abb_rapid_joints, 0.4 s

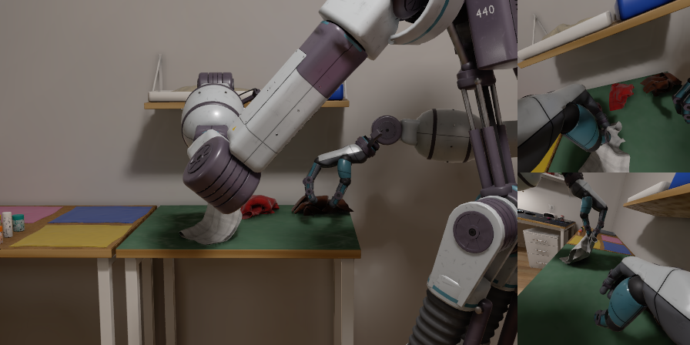R joints 7 46 -21 124 44 -45 19, 489 -149 843, 2 37 -93, 91 37 17, 37, tips 21 30 153, 30 86 154, 6 87 155. L joints 42 31 -35 111 44 -74 19, 640 46 936, -8 -19 -98, -87 50 -2, 0, tips 21 -45 153, 30 -65 155, 6 -60 154. Torso joints 540. Base. Camera -784 1398 1202, 69 -71 -14, -72 -70 -1
T_ROB_R: MoveAbsJ [7.5,46.1,-21.4,124.3,43.9,-45.5,19.5], vmax, fine, tool0;
T_ROB_R: g_MoveTo 36.5;
T_ROB_R: Set_thumb [21.3,29.6,153.4];
T_ROB_R: Set_index [29.8,86.5,154.1];
T_ROB_R: Set_middle [5.6,86.6,154.6];
T_ROB_L: MoveAbsJ [41.9,30.7,-35.3,111.1,44.1,-73.5,18.9], vmax, fine, tool0;
T_ROB_L: g_MoveTo 0.0;
T_ROB_L: Set_thumb [21.3,-45.1,152.6];
T_ROB_L: Set_index [30.1,-64.6,154.5];
T_ROB_L: Set_middle [6.1,-60.0,154.0];
Set_torso [540.1];
Set_base [0.0,0.0,0.0];

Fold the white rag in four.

T_ROB_R: g_MoveTo 36.2;
T_ROB_R: Set_thumb [21.4,29.5,153.4];
T_ROB_R: Set_index [29.8,86.6,154.1];
T_ROB_R: Set_middle [5.7,86.7,154.6];
T_ROB_L: MoveAbsJ [45.2,31.9,-37.1,107.9,53.8,-73.1,5.5], vmax, fine, tool0;
T_ROB_L: Set_thumb [22.9,-61.9,146.9];
T_ROB_L: Set_index [28.9,-53.5,150.0];
T_ROB_L: Set_middle [6.5,-55.3,151.5];
Set_base [0.0,0.1,0.0];
